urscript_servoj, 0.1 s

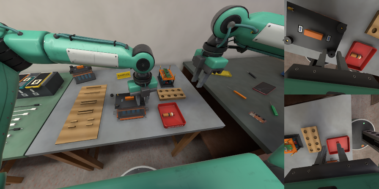R joints 129 63 -103 122 -63 100 -31, 429 -298 204, 0 0 -100, -100 0 0, 31. L joints 112 12 -96 110 110 -82 104, 426 -57 117, 1 -1 -100, 15 -99 1, 30. Torso joints 523. Base. Head -8 45. Camera 135 -13 457, 70 -10 -71, -14 -99 0
servoj([2.2524, 1.1079, -1.7917, 2.1374, -1.1073, 1.7442, -0.5395]) # right
rq_move(183) # right
servoj([1.9599, 0.2071, -1.6693, 1.9178, 1.9142, -1.4259, 1.8182]) # left
rq_move(187) # left
set_torso([0.523])
set_base([0.000, 0.000, 0.0000])
set_head([-0.1443, 0.7793])

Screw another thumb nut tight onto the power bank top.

servoj([2.0100, 0.2008, -1.7192, 1.9176, 1.9501, -1.3764, 2.3148]) # left
set_base([0.000, 0.000, 0.0003])
set_head([-0.1415, 0.7792])
